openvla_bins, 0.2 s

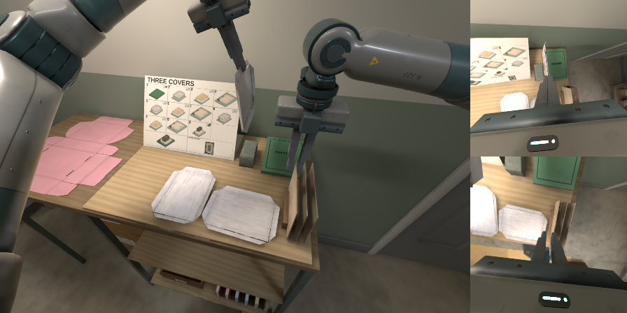R 148 21 469, 0 75 66, 97 15 -18, 12. L 17 -251 522, 37 53 77, 92 -9 -38, 0. Base. Camera 540, 0 -75 -66

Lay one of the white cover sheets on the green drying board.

128 128 128 128 128 128 25 163 137 141 127 130 126 0 128 128 128
